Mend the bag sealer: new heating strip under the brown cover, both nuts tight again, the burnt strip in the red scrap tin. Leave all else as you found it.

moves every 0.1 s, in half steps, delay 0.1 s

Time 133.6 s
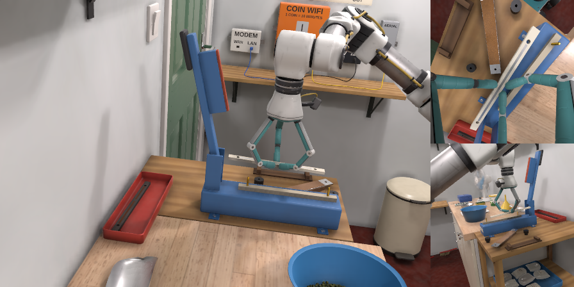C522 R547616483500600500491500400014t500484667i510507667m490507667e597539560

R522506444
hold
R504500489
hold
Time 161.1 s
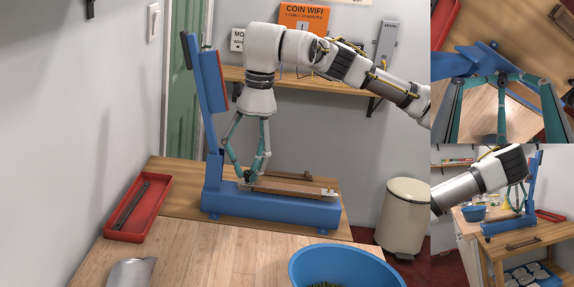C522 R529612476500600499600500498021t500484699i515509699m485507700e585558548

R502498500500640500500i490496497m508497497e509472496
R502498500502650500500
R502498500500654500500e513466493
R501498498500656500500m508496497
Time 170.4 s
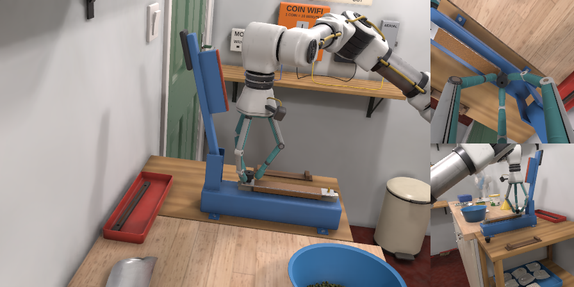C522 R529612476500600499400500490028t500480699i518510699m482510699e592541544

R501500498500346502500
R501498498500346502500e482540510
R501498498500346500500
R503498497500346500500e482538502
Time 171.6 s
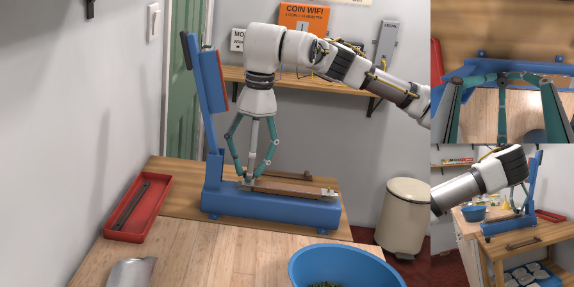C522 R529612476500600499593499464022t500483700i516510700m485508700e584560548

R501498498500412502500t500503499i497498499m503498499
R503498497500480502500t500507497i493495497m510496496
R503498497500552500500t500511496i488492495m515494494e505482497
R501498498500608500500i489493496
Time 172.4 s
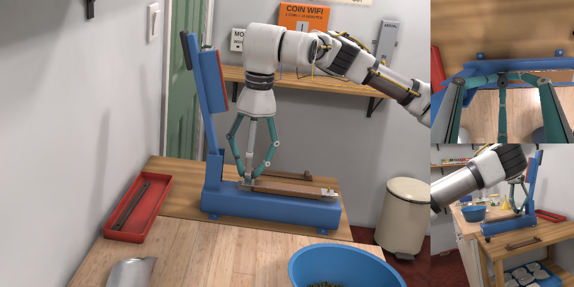C522 R529612476500600500570500429019t500485699i515507699m487509699e586554547

R503496497500656500500i490499497e514464491
R501496498500656500500
R501496498500656500500
R501498498500658500500
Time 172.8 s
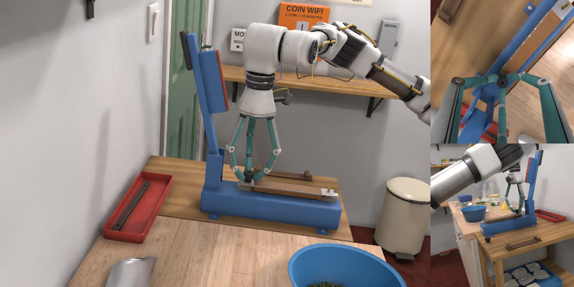C522 R529612476500600500492500400019t500484699i515508699m486508699e589548547

R501496498500658500500
R501496498500656500500e512470483
R500496498500656500500e520462481
R500498498500656500500
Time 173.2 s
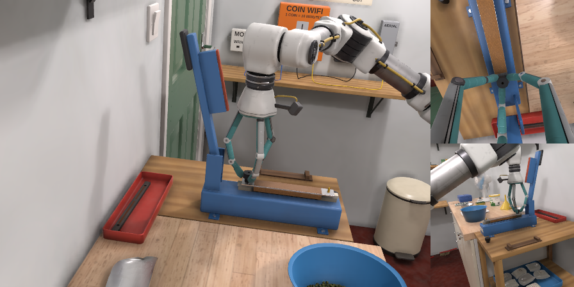C522 R530613476500600500418500442019t500484699i515508699m486508699e591544545

R500496498500656500500t500507498i490499497m509494497e523460474
R500496498500656500500t500509497i489498497m510494496
R500496498500656500500i488497496m511493496e525460467
R500498498500656500500t500510497i487497496m512493496
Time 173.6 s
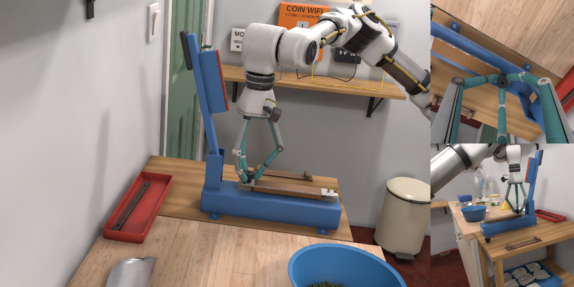C522 R530613476500600500406500535019t500484699i514508699m486508699e596535540

R500496498500656500500e526462463
R502496500500656500500e516474470
R502496500500656500500m513492495e508486482
R502496500500630500500
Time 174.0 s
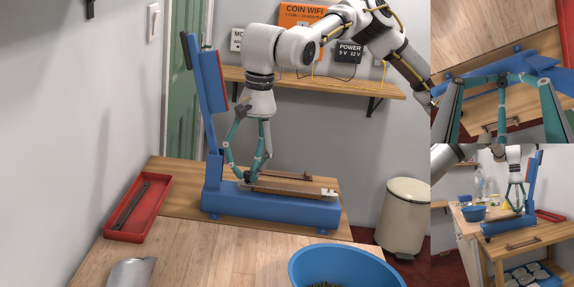C522 R529613476500600500466501594019t500485699i514508699m486508700e599530535

R502496500500586500500
R502496500
hold
hold
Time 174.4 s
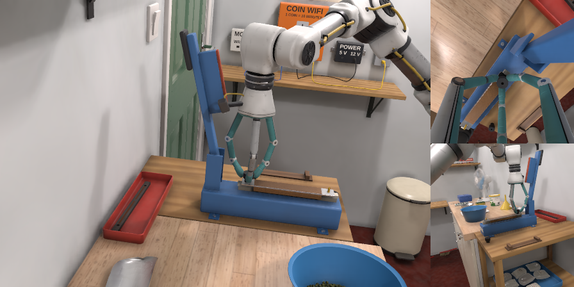C522 R529613476500600499502501600019t500485699i514508699m485508700e600529535

hold
R502496500500496500500t500507498i491498498m510494497
R502496500500486500500t500502499i497499499m503498499
R502498500500446500500t500499500i501500500m499500500
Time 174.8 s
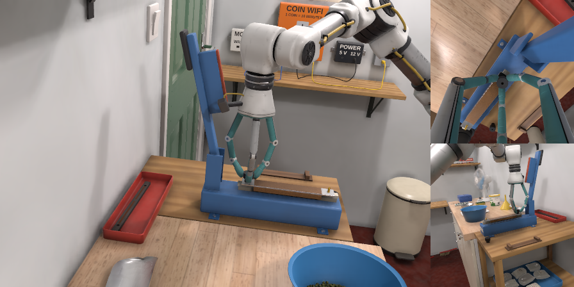C522 R529613476500600499502501600019t500485699i514509699m485508700e600529534

R502498500500404502500t500499500i501501500m499501500e477530524
R502498500500370502500t500499500i502501500m499502500
R502498500500354502500t500498500i502501500m499502500e470542530
R501498498500348500500t500498500m498502500
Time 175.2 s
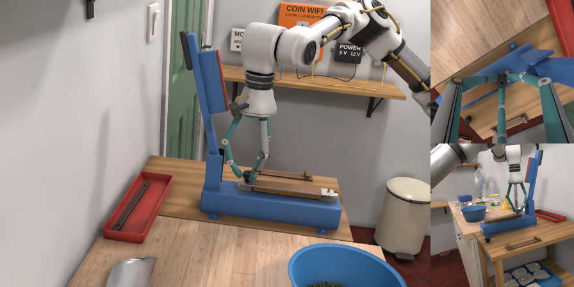C522 R529612476500600500452500588024t500482700i516509699m483509700e598532538

R501498498500346500500e471548525
R503498497500346500500
R501498498500346500500t500499500i501500500e476546520
R502498500500346500500m501500499
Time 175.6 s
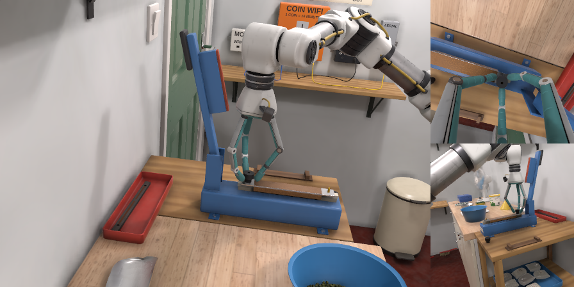C522 R529612476500600500402500522027t500480700i517510699m481510700e593539543

R501498498500346500500e476546512
R501500498500346502500
R501500498500346502500e480542511
R503498497500346502500
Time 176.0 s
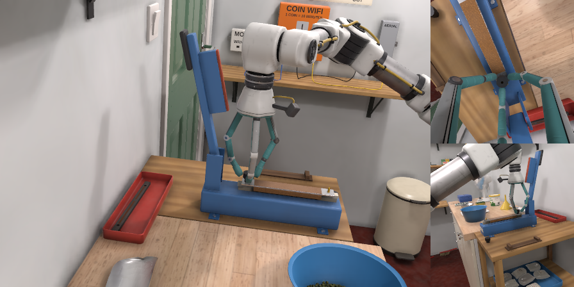C522 R529612476500600499420500441028t500479700i517510699m482510699e590546546

R503498497500346500500e483540506
R501498498500346500500
R501496498500346500500e485534499
R501500498500346502500
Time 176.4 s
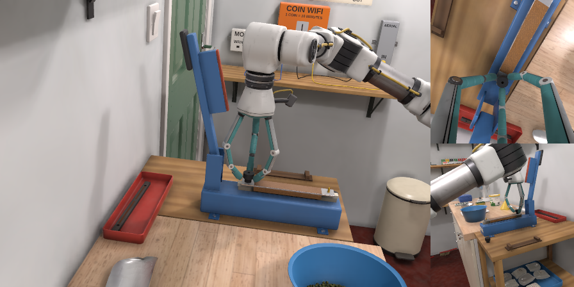C522 R530612476500600499492499400028t500479700i517510699m482510699e587552548

R500500498500346502500
R501498498500346502500e488532501
R503496497500346502500t500503500i498499500m502499500
R503498497502346501500t500505500i496498500m504498500
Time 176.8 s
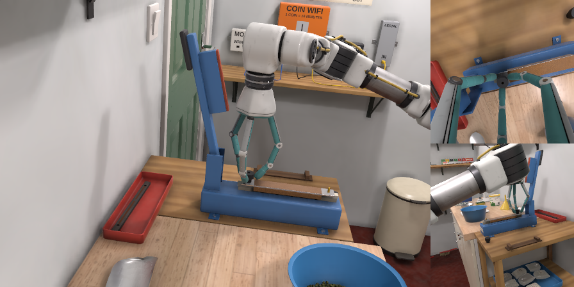C522 R529612476500600499570499429028t500480700i517510699m482510699e585557548

R501500498502354500500t500505500i496498500e497510495
R501498498500390500500t500504500i496498500m504498500e501494496
R501498498500442500500t500504498i496497498m504498498
R501498498500518500500t500508497i491493496m509495497
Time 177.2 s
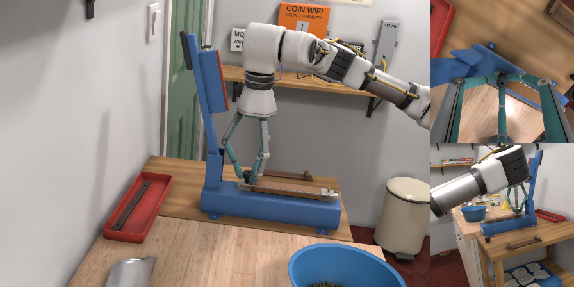C522 R529612476500600500600500495021t500484700i514510700m485508700e584559548

R501498498500584500500t500507497i493493496m508496497e505482497
R501496498500626500500i493494497
R501496498500646500500m506495497e511466493
R501498498500652500500m505494498
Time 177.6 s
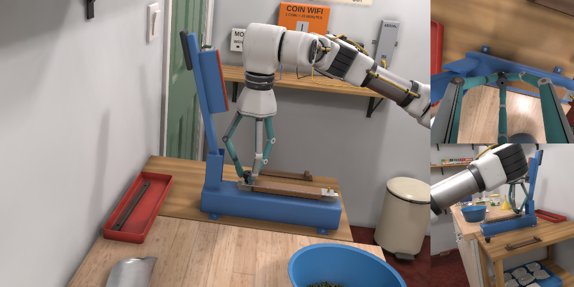C522 R529613476500600499589500454020t500484699i515508699m487509699e585557548

R501496498500656500500e513466493
R501498498500656500500i491496497
R501496498502656500500
R501496498500656500500i490496497m505493498
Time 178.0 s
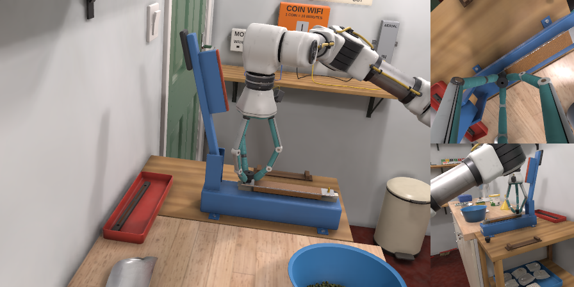C522 R529613476500600499513500401020t500484699i515508699m487509699e588550547

R501498498500656500500t500507498i490495497e509472488
R501498498500656500500
R501496498500656500500t500508498e517464484
R501498498500656498500m506493497
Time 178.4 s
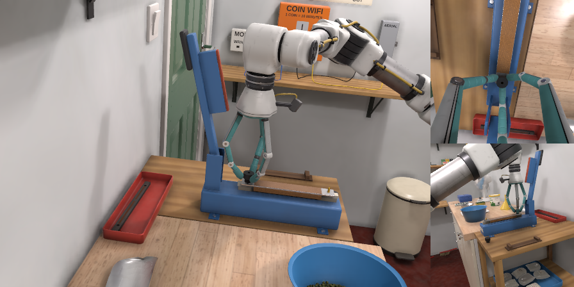C522 R529613476500600500441500419019t500484699i514508699m486508699e590546546

R502498500500656500500e520460479
R502498500500656500500i490495496m507493497
R501496498500658500500e525458474
R501496498500658500500
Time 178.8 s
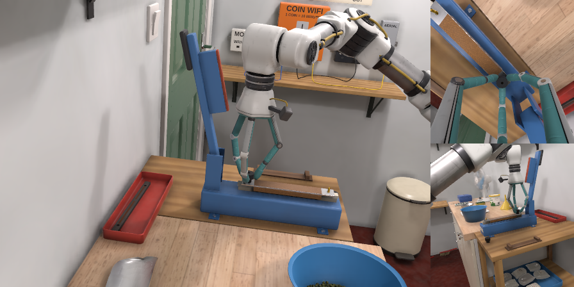C522 R529613476500600500400500492019t500484699i514508699m486508699e593539543

R501496498500656500500t500509497i490494496m507492496e524460464
R501496498500656500500i489494496
R501496498500656500500m508492496
R502496500500656500500i490493496e511482477
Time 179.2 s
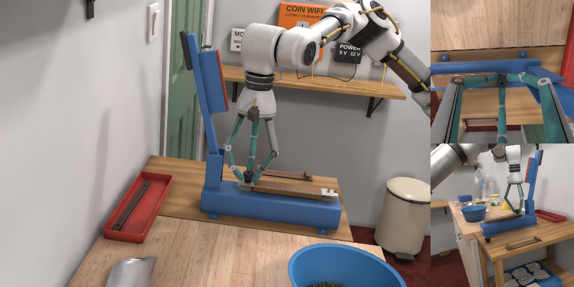C522 R529613476500600500430500571019t500484699i514508699m486508698e597533538

R501498498500648500500
R501496498500608500500
R501496498500562500500
hold
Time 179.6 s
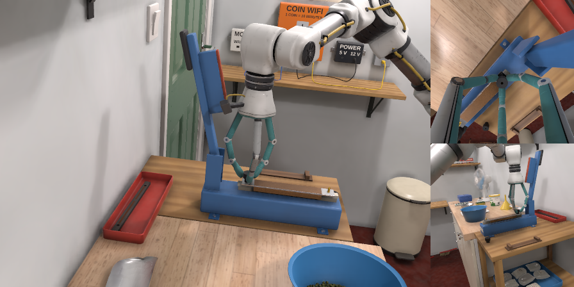C522 R529613476500600499496501600019t500484699i514508699m486508699e600529535

hold
hold
hold
R501496498500496500500t500505498i495497498m504496498
R501496498500486500500t500501500i500500501m501500500
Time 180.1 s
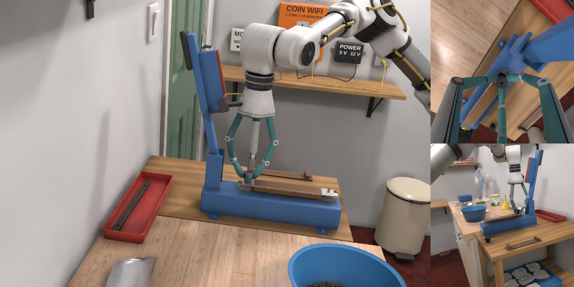C522 R529613476500600499503501600019t500484699i514508699m486508699e600528534

R501496498500448500500t500499500i501500500m499500500
R501498498500404500500t500498500i501500500m499501500
R501500498500370502500t500498500i502500499m498501500e466544532
R502500500500354502500
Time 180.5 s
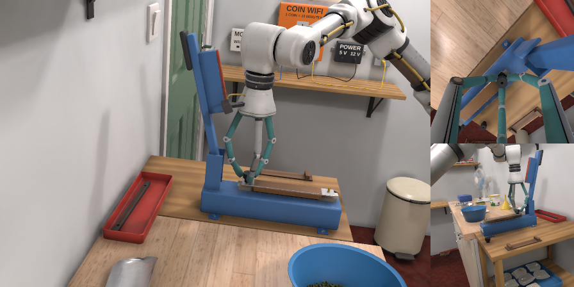C522 R529612476500600499480501598023t500482699i515509699m484509699e599530536

R503498497500348502500i501501500e470546530
R503498497500346500500t500499500
R501498498500346500500i501501500e470550521
R500498498500346500500t500498500e473546517
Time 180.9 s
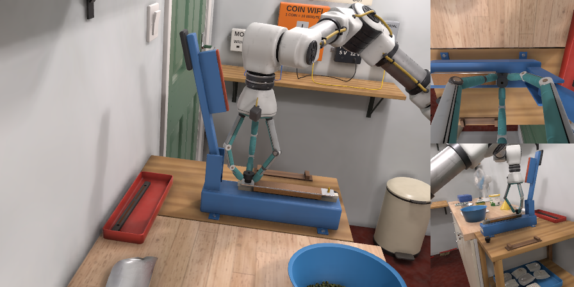C522 R530612476500600500414500552026t500481699i516510699m483509699e594537542

R502498500500346500500i501500500m499501500
R501498498500346502500e477546516
R501500498500346500500
R501498498500346500500e480542511
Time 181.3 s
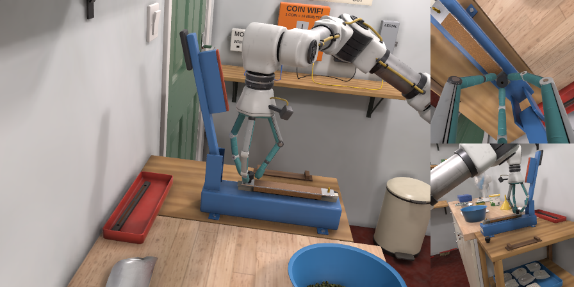C522 R529612476500600499405500469028t500479699i517510699m482510699e591544545

R501498498500346500500
R501498498500346502500e482538504
R501500498500346502500
R501498498500346502500e486534503
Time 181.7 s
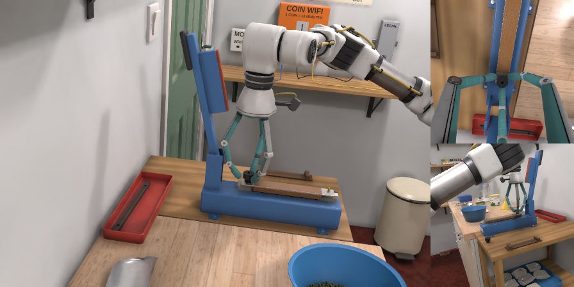C522 R529612476500600499461499408028t500479699i517510699m482510699e588551547

R501498498500346500500
R501496498500346500500e487532497
R501500498500346500500
R501498498500346502500t500502500i499499500m501499500e490530500
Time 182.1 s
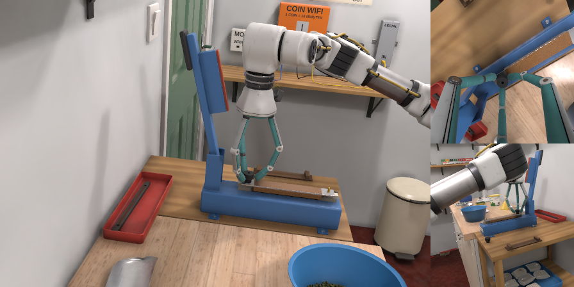C522 R529612476500600499544499410028t500479699i517510699m482510699e585556548

R503500497500346502500t500504500i497498500m503498500
R503498497500352502500t500504500e498506499
R503498497500390500500t500504500i497499500m503498500e501494498
R501498498500442500500t500504500i501501500m504498500
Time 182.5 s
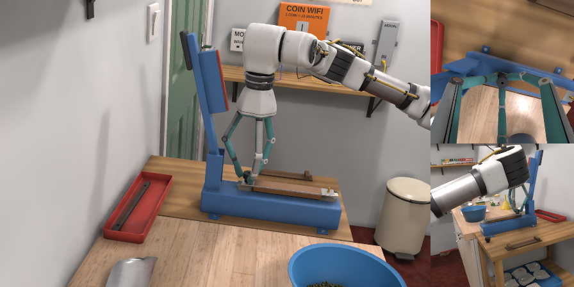C522 R529613476500600499597500474023t500482699i515509699m484509699e584560548

R501498498500518500500t500502499i498498499m503499499
R500498498500584500500t500506498i493495498m507497498e505482497
R501498498500628500500t500508497i490494497m509495496
R501498498502646500500t500506498i492497498m506494497e511470493
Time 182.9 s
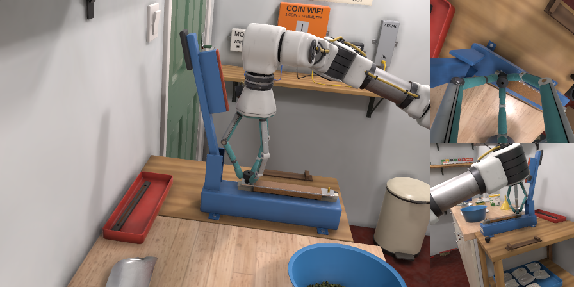C522 R529613476500600499598499482021t500484699i515508699m486509699e585558548

R501498498500652500500m506493497
R501496498502656500500i492497498e512468491
R501498498500656500500
R501498498500656500500e514462489
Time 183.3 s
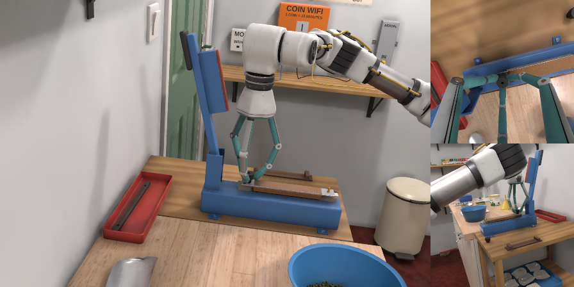C522 R529613476500600500553500416020t500484699i514508699m486509699e587553547

R501498498500656500500t500506498i491496497m506492497
R501496498500656500500
R501496498500656500500t500507498
R501498498500656500500
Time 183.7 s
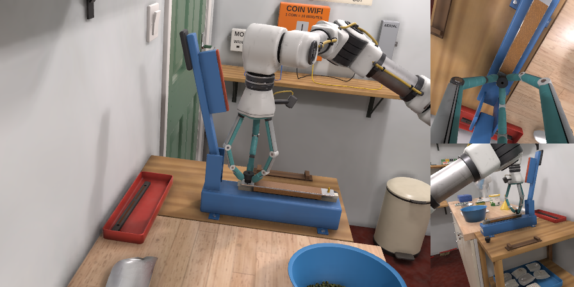C522 R529613476500600500470500405020t500484699i514508699m486508699e589547546

R501496498500656500500i491496497m507493497e514468482
R501498498500656500500t500508498m507492497
R501496498500656500500i490496497e521460475
R501498498500656500500
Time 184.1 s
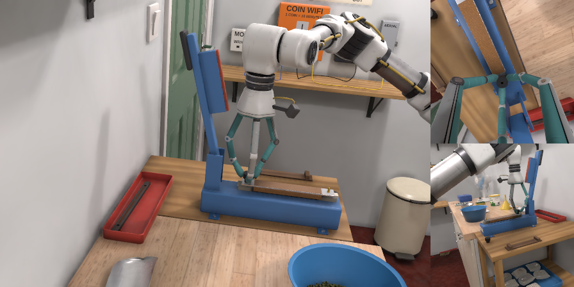C522 R529613476500600500408500461019t500484699i514508699m486508699e592541544

R501498498500658500500t500508497m508491497e524460470
R501496498500658500500
R501496498500656500500e526460461
R501496498500656500500
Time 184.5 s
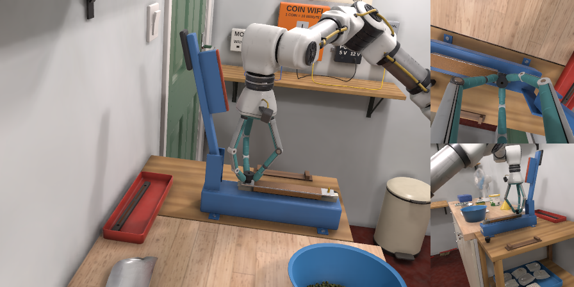C522 R529613476500600500411500545019t500484699i514507699m486508699e596534540

R500496498500656500500i488498496e513482476
R500498498500650500500
R500498500500610500500
Ri487502497m509489496
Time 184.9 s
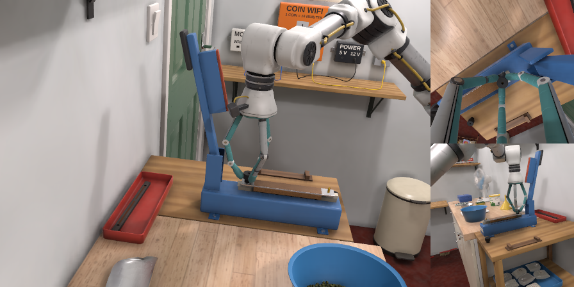C522 R529613476500600500476500597018t500485698i515505698m485508699e600530535

Ri487505497m508487495
Rm506486496
hold
hold
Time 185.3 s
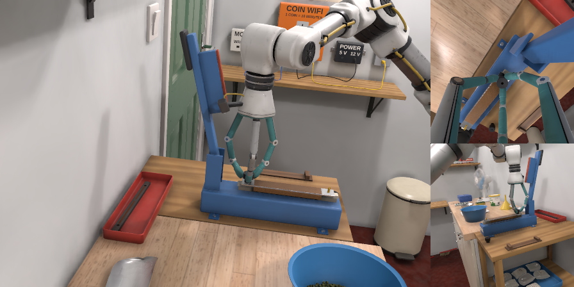C522 R529613476500600500502500600018t500485698i515504698m486510699e600528534

Rt500504499i494502499m504493498
Rt500501500i500499500m500501500
Rt500499500i501501500m499501500
Rt500498500i501502500m498500500
Ri501502500m498500500
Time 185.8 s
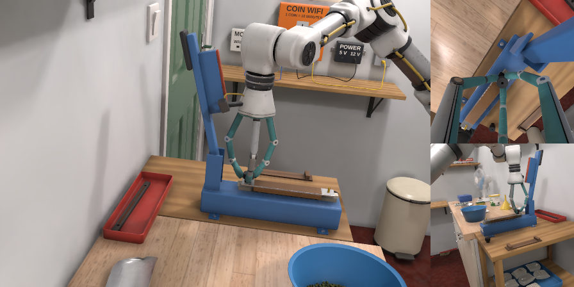C522 R529613476500600500502500600021t500484699i517503699m486511699e600528534

hold
R501494498
R501486498
R501476498
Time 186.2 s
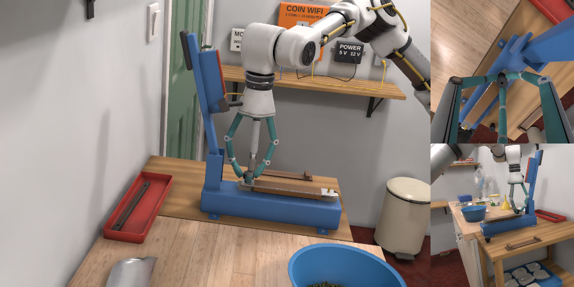C522 R529612476500600500503500600024t500482699i518505699m484511699e601528534

R501464498
R503464512500478500500t500497500i502502500m498501500
R506474534500438500500t500496500i503504500m497501500
R512488551500402500500t500496500i502505500m497501500
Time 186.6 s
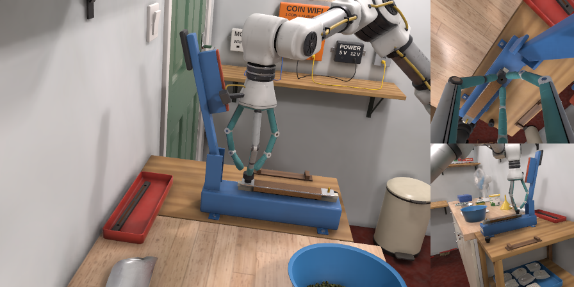C522 R529607477500600500497500600027t500481699i519506699m483511699e601528534

R520498561500380500500t500497501i501504501e492524588
R534504556500372500500i500503501m499500500e497524591
R552508546500368500500e502522590
R569514533500366500500i500501500e507524591
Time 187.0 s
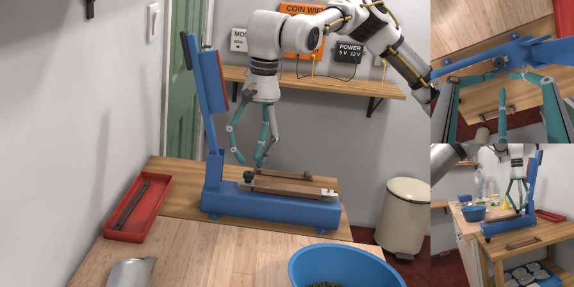C522 R533607486500600499437500578033t500477699i520511700m480512699e600530547

R585518523500366500500e508526586
R598522516500366500500e510530586
R606524512500366500500e509534582
R607524512500366500500e510536578
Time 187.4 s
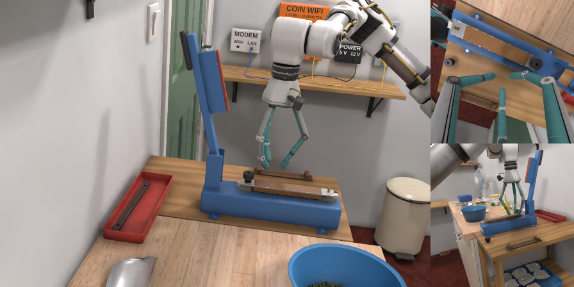C522 R546611490500600499401500514034t500477700i520512700m480512699e602534562

R606524512500368500500e509540574
R606524512500368500500e505544565
R607524510502368500500e504546561
R607524510502366500500e502546553
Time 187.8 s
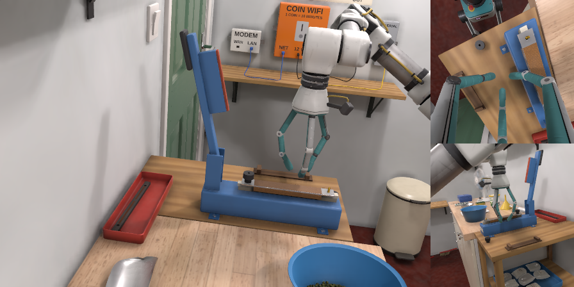C522 R563615493499600499418499443034t500477700i520512700m480512699e604539574

R607526510502366500500e501548549
R597532510500380498500e501550547
R578546509500402498500
R555544506500432498500
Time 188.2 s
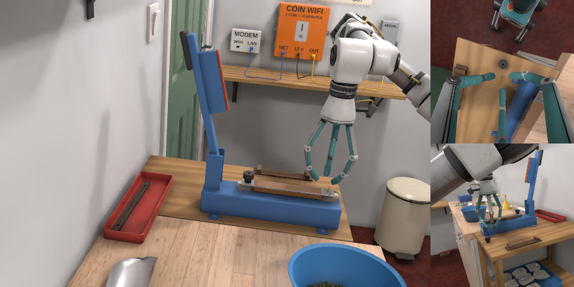C522 R581621495500600499481499402034t500477700i520512700m480512699e604548584

R531532501
hold
R505504497502494500500
hold
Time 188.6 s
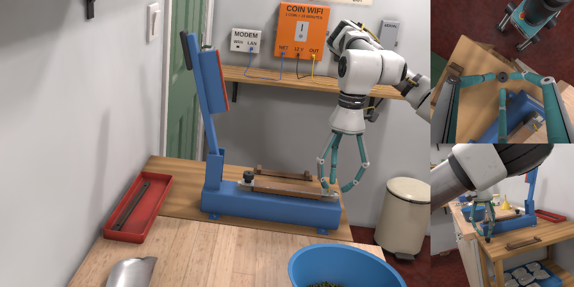C522 R585625496500600499497499400034t500477700i520512700m480512699e604551585

hold
R501504498
R501512496500502500500
R501522496
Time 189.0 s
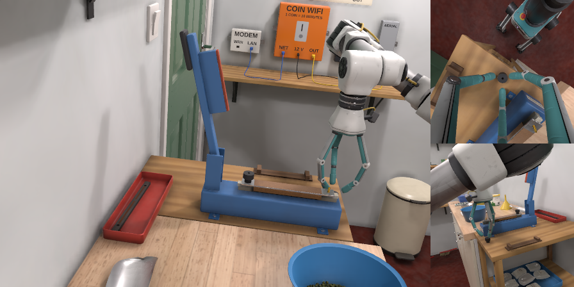C522 R585626495500600500498500400034t500477700i520512700m480512699e603551585

R501530496
R501528498
R501522498
R501512498
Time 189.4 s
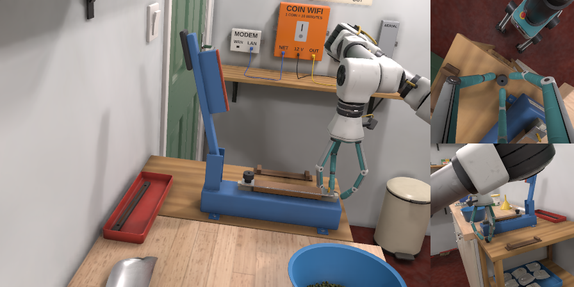C522 R585630495500600500497500400034t500477700i520512700m480512699e602554585

hold
R501502498
Rt500503500i497499500m502499500
Rt500505500i496497500m504497500
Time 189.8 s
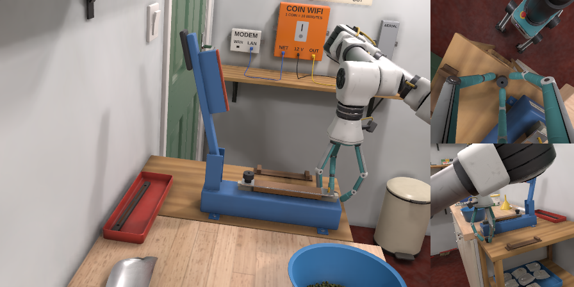C522 R585631495500600500497500400033t500477700i520512700m480512699e602554585

Rt500505500i496497500
Rt500504500i496498500m504498500
Rt500503499i495498499m504498499
Rt500508498i490495497m509495497
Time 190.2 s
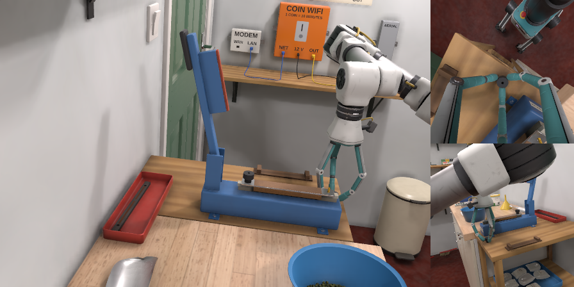C522 R585631495500600500497500400022t500483700i515509700m485509699e602554585

Rt500510497i488493496m512493496
hold
Rt500508497i488493495
hold
